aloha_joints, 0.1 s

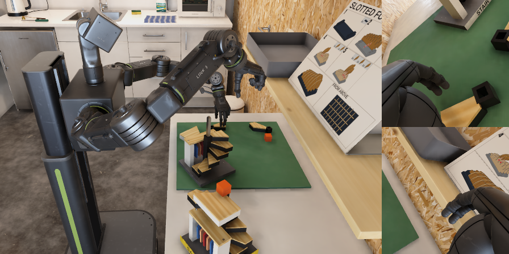R joints 132 49 -97 87 104 -72 17, 551 -201 1180, 13 6 -99, 90 42 14, 60, tips 12 3 104, 19 76 105, 5 75 105, -8 33 55, -18 33 50. L joints 80 55 -87 80 117 -62 -61, 554 248 808, 0 0 -100, -22 98 0, 65, tips 13 0 105, 20 -78 106, 5 -77 105, -8 -33 55, -18 -33 50. Torso joints 596. Base. Camera 318 -1010 1561, 6 85 -53, 100 -7 1
[1.391, 0.954, -1.521, 1.398, 2.042, -1.088, -1.072, 0.81, 0.013, 0.000, 0.105, 0.020, -0.078, 0.106, 0.005, -0.077, 0.105, -0.008, -0.033, 0.055, -0.018, -0.033, 0.050, 2.307, 0.849, -1.690, 1.524, 1.821, -1.262, 0.303, 0.74, 0.012, 0.003, 0.104, 0.019, 0.076, 0.105, 0.005, 0.075, 0.105, -0.008, 0.033, 0.055, -0.018, 0.033, 0.050, 0.596, 0.000, 0.000, 0.000]

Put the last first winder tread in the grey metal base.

[1.335, 0.938, -1.521, 1.373, 2.035, -1.048, -1.110, 0.72, 0.012, -0.002, 0.105, 0.020, -0.075, 0.106, 0.005, -0.072, 0.105, -0.008, -0.033, 0.055, -0.018, -0.033, 0.050, 2.307, 0.849, -1.690, 1.525, 1.821, -1.263, 0.303, 0.75, 0.013, 0.002, 0.104, 0.019, 0.076, 0.105, 0.005, 0.075, 0.105, -0.008, 0.034, 0.055, -0.018, 0.033, 0.050, 0.596, 0.000, 0.000, 0.000]
